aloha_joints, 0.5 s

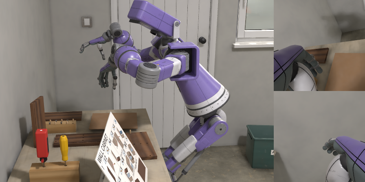R joints 74 54 -11 126 41 -105 42, 517 -321 323, 25 -7 -97, 93 -26 25, 96, tips 15 -27 114, 21 120 115, 4 121 116, -13 122 112. L joints 118 61 -75 133 85 -67 25, 411 102 252, -2 2 -100, -64 77 3, 45, tips 15 -17 124, 21 -76 126, 4 -77 125, -13 -78 122. Torso joints 390. Base. Camera 406 1958 791, -7 -95 -29, -100 7 -1
[2.059, 1.056, -1.317, 2.326, 1.477, -1.178, 0.433, 0.47, 0.015, -0.017, 0.124, 0.021, -0.076, 0.126, 0.004, -0.077, 0.125, -0.013, -0.078, 0.122, 1.292, 0.940, -0.188, 2.199, 0.711, -1.826, 0.740, 1.00, 0.015, -0.027, 0.114, 0.021, 0.120, 0.115, 0.004, 0.121, 0.116, -0.013, 0.122, 0.112, 0.390, 0.000, 0.000, 0.000]

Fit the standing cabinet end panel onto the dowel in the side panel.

[2.061, 1.057, -1.317, 2.332, 1.476, -1.179, 0.439, 0.47, 0.015, -0.016, 0.124, 0.021, -0.077, 0.125, 0.004, -0.077, 0.126, -0.013, -0.078, 0.122, 1.289, 0.943, -0.184, 2.203, 0.714, -1.828, 0.740, 1.00, 0.015, -0.028, 0.114, 0.021, 0.120, 0.114, 0.004, 0.120, 0.116, -0.013, 0.123, 0.111, 0.390, 0.033, 0.023, -0.202]
